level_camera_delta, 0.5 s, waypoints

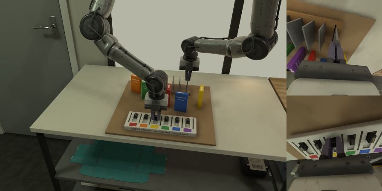R 50 646 843, 0 100 0, 98 0 -17, 14. L 225 594 1099, 0 100 1, 99 0 -17, 3. Base. Camera 692, -1 54 84, 100 1 0

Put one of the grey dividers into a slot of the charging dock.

R500499500500500500504 L518422401500500500497
